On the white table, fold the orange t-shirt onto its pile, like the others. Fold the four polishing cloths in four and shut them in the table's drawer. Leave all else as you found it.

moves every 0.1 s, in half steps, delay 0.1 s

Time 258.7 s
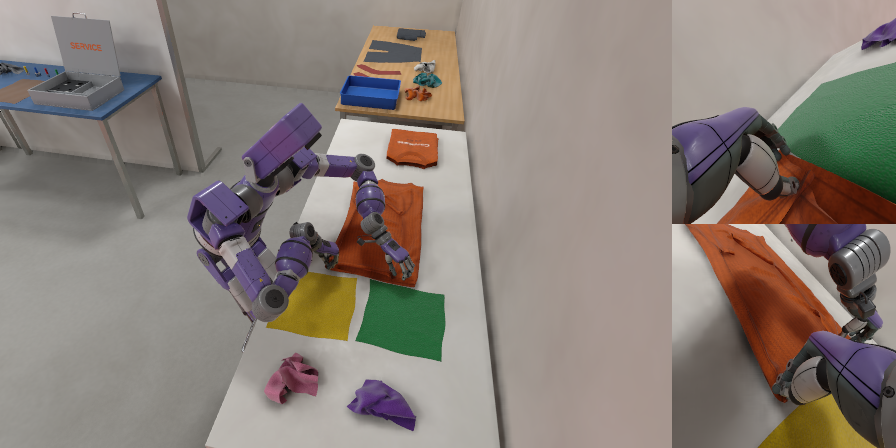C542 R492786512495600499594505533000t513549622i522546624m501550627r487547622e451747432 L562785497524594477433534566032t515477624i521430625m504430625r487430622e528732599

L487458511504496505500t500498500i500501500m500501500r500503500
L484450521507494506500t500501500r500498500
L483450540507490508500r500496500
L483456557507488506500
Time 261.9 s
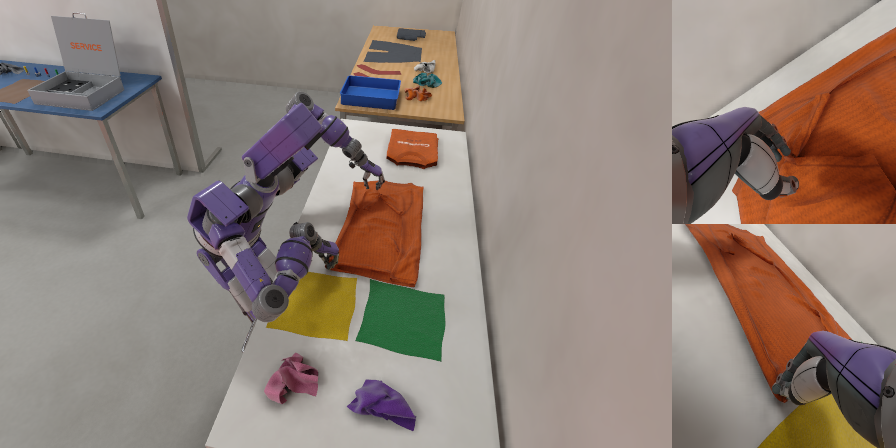C542 R492786512495600499594505533000t513549622i522546624m501550627r487547622e451747432 L545777628500600500400500503030t515476624i521431625m504431625r487430622e462684640

L498508518e504500499
hold
hold
hold
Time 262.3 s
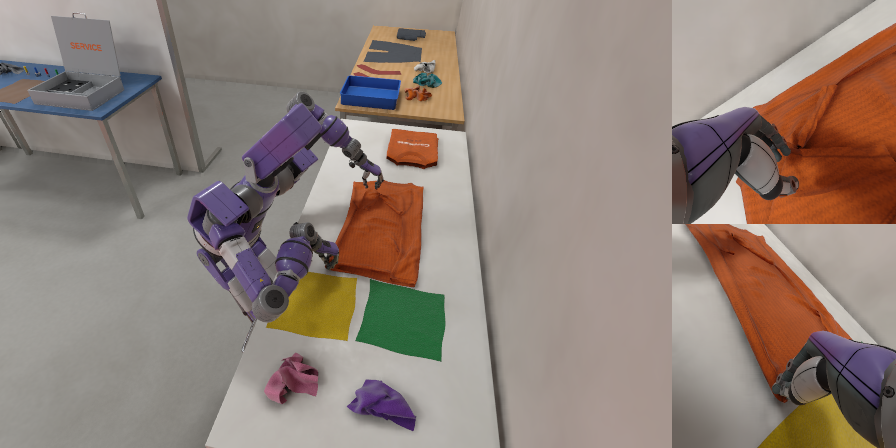C542 R492786512495600499594505533000t513549622i522546624m501550627r487547622e451747432 L544778630500600500400500501030t515476624i521431625m504431625r487430622e462684640

L502504499
L502510499
L503520497
L503528497
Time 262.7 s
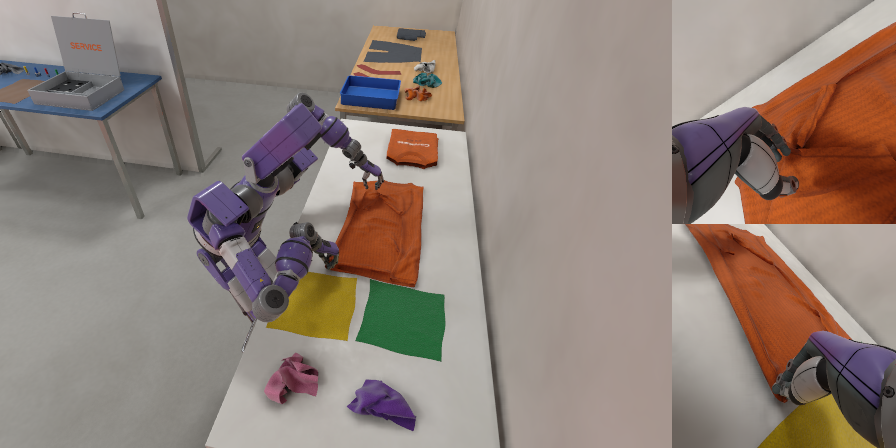C542 R492786512495600499594505533000t513549622i522546624m501550627r487547622e451747432 L545780630500600501400500501030t515476624i521431625m504431625r487430622e463686641

L503532497
L503532497
L504524499
L504514499
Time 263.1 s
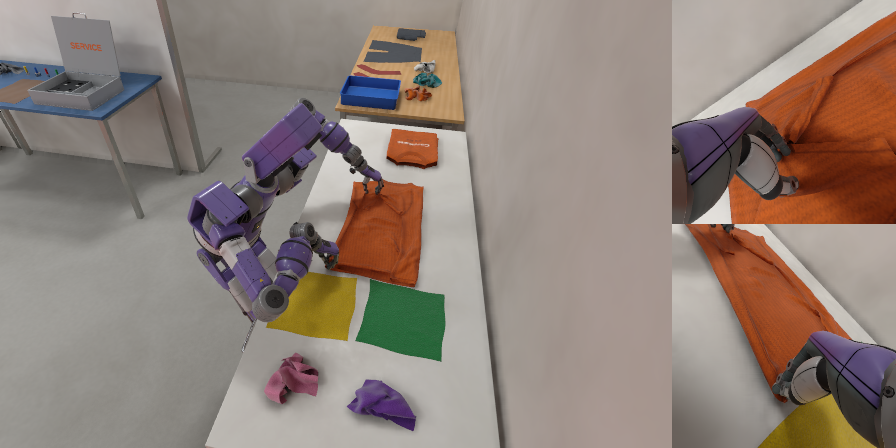C542 R492786512495600499594505533000t513549622i522546624m501550627r487547622e451747432 L546787630500600500400500502030t515476624i521431625m504431625r487430622e464692643

hold
L499502498
hold
hold
